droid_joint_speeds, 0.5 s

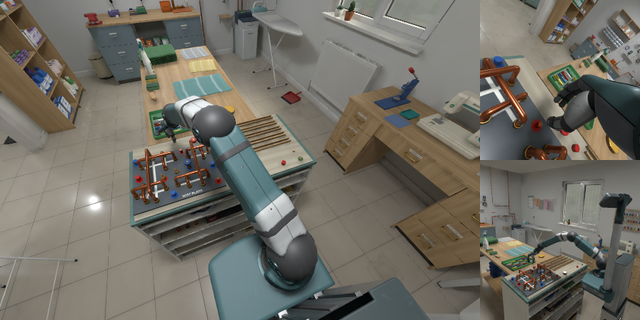R joints -18 51 70 22 0, 746 235 153, 0 0 -100, 95 30 0, 32, tips 15 24 125, 24 71 126, 7 70 125. Torso joints 727. Base. Head -21 51. Camera 11 146 792, 58 -22 -78, -35 -94 0

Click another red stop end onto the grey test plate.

[0.36, 0.27, -0.35, 0.08, 0.01, 0.67, 0.000, 0.000, 0.000, 0.000, 0.000, 0.000, 0.000, 0.000, 0.000, 0.000, 0.000, 0.000, 0.000, 0.00, 0.00]
